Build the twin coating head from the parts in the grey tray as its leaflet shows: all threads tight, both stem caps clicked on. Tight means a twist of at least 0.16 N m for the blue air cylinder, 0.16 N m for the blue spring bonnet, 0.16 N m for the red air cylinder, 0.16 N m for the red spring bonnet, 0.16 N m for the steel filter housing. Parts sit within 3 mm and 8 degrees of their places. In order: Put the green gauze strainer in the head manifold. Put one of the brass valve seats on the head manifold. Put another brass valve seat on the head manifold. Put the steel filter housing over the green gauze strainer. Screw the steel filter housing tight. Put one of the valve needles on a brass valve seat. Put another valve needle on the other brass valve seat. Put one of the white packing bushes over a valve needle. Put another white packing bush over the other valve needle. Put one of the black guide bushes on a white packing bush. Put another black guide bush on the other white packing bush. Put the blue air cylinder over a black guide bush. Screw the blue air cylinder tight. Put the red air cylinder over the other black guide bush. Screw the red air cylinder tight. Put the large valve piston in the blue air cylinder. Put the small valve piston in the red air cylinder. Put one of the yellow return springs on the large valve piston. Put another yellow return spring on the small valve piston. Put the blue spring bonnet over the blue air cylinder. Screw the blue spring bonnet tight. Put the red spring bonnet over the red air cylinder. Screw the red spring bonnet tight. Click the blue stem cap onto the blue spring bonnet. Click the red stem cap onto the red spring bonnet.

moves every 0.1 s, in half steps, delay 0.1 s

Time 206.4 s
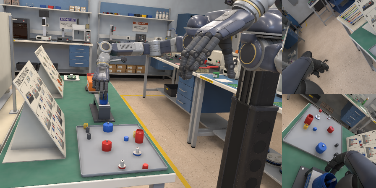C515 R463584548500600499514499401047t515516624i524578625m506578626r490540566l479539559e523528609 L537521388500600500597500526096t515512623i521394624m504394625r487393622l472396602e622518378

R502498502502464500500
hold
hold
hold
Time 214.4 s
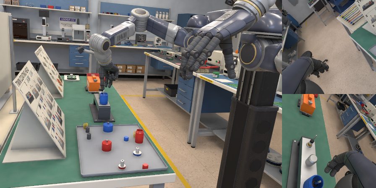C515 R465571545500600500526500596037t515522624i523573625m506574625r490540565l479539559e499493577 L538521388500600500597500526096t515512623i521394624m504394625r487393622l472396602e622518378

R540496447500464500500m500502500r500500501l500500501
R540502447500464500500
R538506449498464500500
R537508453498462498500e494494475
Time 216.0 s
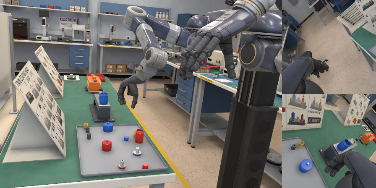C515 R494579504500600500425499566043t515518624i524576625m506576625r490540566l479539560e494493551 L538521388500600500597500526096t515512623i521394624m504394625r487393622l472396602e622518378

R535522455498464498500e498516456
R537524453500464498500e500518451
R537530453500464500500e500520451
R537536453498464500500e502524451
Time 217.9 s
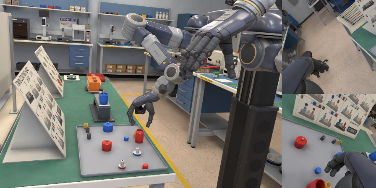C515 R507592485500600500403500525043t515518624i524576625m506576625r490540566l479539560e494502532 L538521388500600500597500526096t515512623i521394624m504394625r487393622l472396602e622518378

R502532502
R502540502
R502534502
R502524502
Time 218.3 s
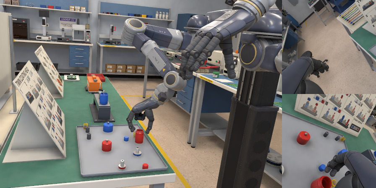C515 R507599485500600501403500525043t515518624i524576625m506576625r490540566l479539560e494507530 L538521388500600500597500526096t515512623i521394624m504394625r487393622l472396602e622518378

R500512502
hold
hold
Rt500504500i500496500m500496500
Rt500505500i500495500m500495500
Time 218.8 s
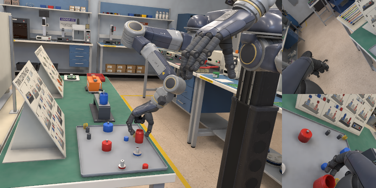C515 R507602485500600500403500525043t515518624i524576625m506576625r490540566l479539560e494509529 L538521388500600500597500526096t515512623i521394624m504394625r487393622l472396602e622518378

Ri500495500
Rt500504500i500495500m500495500
Rt500503500i500495500m500495500
Rt500503500i500495500m500495500
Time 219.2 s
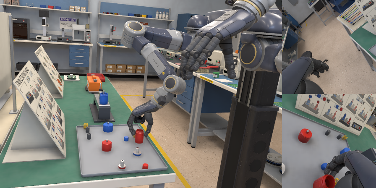C515 R507601485500600500403500525033t515523624i524570625m506570625r490540566l479539560e494509529 L538521388500600500597500526096t515512623i521394624m504394625r487393622l472396602e622518378

Rt500503500i500495500m500501500
Rt499500500i500499500m500499500
Rt500505499i499498499m500497499r500500499l500500499
Rt501510498i499496498m500494498r500500497l501500497
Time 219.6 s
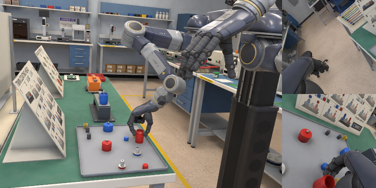C515 R507601485500600500403500525029t515524624i524566626m506568625r490540566l479539560e494509529 L538521388500600500597500526096t515512623i521394624m504394625r487393622l472396602e622518378

Rt501506499i499498499m500497499
Rt501507499i500497500m500497499r500500497l501501497
Rt501508498i500496499m500496499r500500497
Rt501509498r500500497l500500498
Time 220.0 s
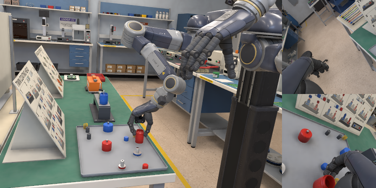C515 R507601485500600500403500525027t515525624i524566625m506567625r490540562l479540556e494509529 L538521388500600500597500526096t515512623i521394624m504394625r487393622l472396602e622518378

Rt501510498i499494499m500494499r500500497l500500498
Rt501511498m500494498r500500497l500500498e497508507
R502500502i499494499l500501498e494532521
Rr500501498l500501498e492554534
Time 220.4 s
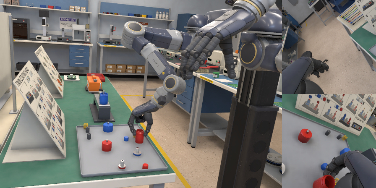C515 R507601485500600501403500525026t515525624i524565626m506566625r490540559l479540553e493510530 L538521387500600500597500526096t515512623i521394624m504394625r487393622l472396602e622518378

Rt501512497e495566539
Rt501513497i499494498l500501499e500568536
Rt501514497i499493498m499494498r499501499l500501499e504568536
R502496502498498500500e505554532
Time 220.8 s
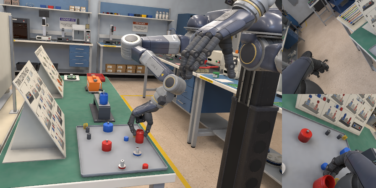C515 R507602485500600501403500525026t515525624i524565625m506566625r490541557l478541552e493523537 L538521388500600500597500526096t515512623i521394624m504394625r487393622l472396602e622518378

R502482502498496500500r500501499e503524520
R499466506500492500500r500502499e497490517
R493444515500482500500e489456532
R486432527500470500500
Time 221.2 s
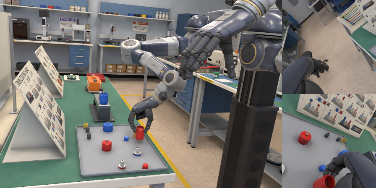C515 R507596486500600500402500520026t515525624i524565625m506566625r490543556l478542551e493529542 L538521387500600500597500526096t515512623i521394624m504394625r487393622l472396602e622518378

R481434542500464500500
R476442551498464500500
R475452553498464500500e517436613
R473460555500464500500e532438616
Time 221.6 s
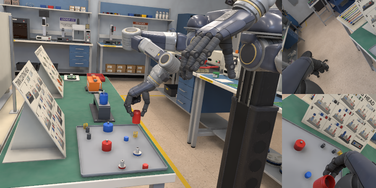C515 R502583495500600500400500494026t515525624i524565625m506566625r490543556l478542551e492515560 L538521388500600500597500526096t515512623i521394624m504394625r487393622l472396602e622518378

R473466555500464500500e547442622
R475468555500462500500e564462625
R473470555500462500500e578466621
R473474555500464500500e585466605
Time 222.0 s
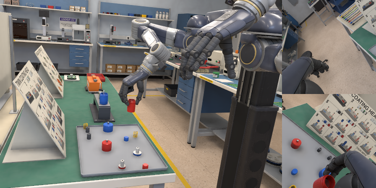C515 R496576506500600500406500467026t515525624i524565625m506566625r490543556l478542551e502504586 L538521388500600500597500526096t515512623i521394624m504394625r487393622l472396602e622518378

R473478553500464500500e590482596
R473480553500462500500e591490580
R473480553500462500500e586494566
R473482553498462500500e577488546
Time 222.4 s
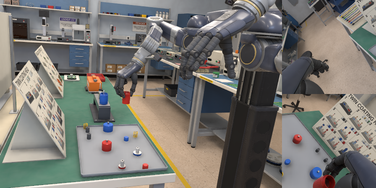C515 R490571518500600501418501442026t515525624i524565625m506566625r490543556l478542551e521499607 L538521388500600500597500526096t515512623i521394624m504394625r487393622l472396602e622518378

R472484551498462500500e565482534
R473484553500464500500e551492524
R473484553500464500500
R472486551500462500500
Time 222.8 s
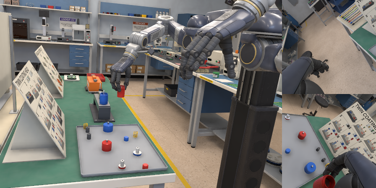C515 R483567529500600500437500423026t515525624i524565625m506566625r490543556l478542551e535496615 L538521388500600500597500526096t515512623i521394624m504394625r487393622l472396602e622518378

R473488553500460500500
R475488553500460500500
R475488553500462500500
R473490553500462500500e489532498
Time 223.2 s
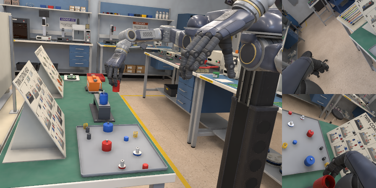C515 R477565541500600500461500408026t515525624i524565625m506566625r490543556l478542551e540508619 L538521388500600500597500526096t515512623i521394624m504394625r487393622l472396602e622518378

R473492555500462500500e481522495
R471492556500462502500e474512490
R469492558500462502500
R469492558500464500500
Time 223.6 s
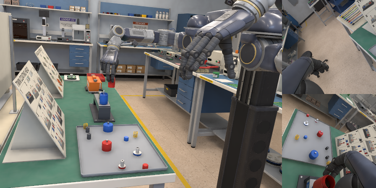C515 R470563553500600499489499401026t515525624i524565625m506566625r490543556l478542551e537513618 L538521388500600500597500526096t515512623i521394624m504394625r487393622l472396602e622518378

R470494560502464500500
R466496563502462500500e455496475
R465500567502462500500e448484470
R463502569502464500500e445484465
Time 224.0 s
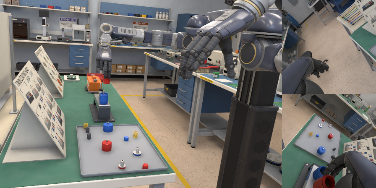C515 R463562566500600499517499401026t515525624i524565625m506566625r490543556l478542551e529515614 L538521388500600500597500526096t515512623i521394624m504394625r487393622l472396602e622518378

R463504569502466502500e442488459
R466508565500468502500e444492455
R476510547502478500500
R487510529502488500500
